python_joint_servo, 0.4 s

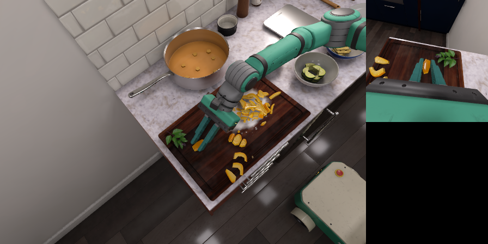R joints 12 69 -84 103 -105 56 -6, 511 525 40, -3 70 -71, 100 5 0, 25. Camera 262 647 784, 42 -16 -89, -61 -78 -15
arm.servo_j([0.213, 1.208, -1.463, 1.797, -1.838, 0.976, -0.097])
arm.gripper.move(0.025)

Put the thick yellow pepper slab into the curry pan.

arm.servo_j([0.210, 1.208, -1.462, 1.795, -1.836, 0.975, -0.099])
arm.gripper.move(0.024)
